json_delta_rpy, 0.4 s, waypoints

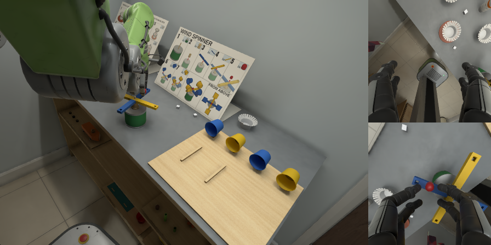R 508 115 124, 0 0 -100, -82 -58 0, 32, tips 18 -24 146, 18 24 146, -18 24 146, -18 -24 147. L 374 395 233, 0 0 -100, 64 -77 0, 126, tips 18 74 147, 18 -74 147, -18 -74 147, -18 74 147. Base. Camera -10 -399 568, 67 38 -63, 57 -81 12

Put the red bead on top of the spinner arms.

{"right": {"position": {"x": 0.3, "y": 0.3, "z": 0.0}, "grip": 0.24, "thumb": {"thumb_x": 0.0, "thumb_y": 2.5, "thumb_z": 0.0}, "index": {"index_x": 0.0, "index_y": -2.3, "index_z": 0.0}, "middle": {"middle_x": 0.0, "middle_y": -2.4, "middle_z": 0.0}, "ring": {"ring_x": 0.0, "ring_y": 3.0, "ring_z": 0.0}}, "left": {"position": {"x": 0.1, "y": 0.0, "z": -0.1}}, "base": {"forward": 0.1, "left": 0.0, "turn_left": 0.0}}
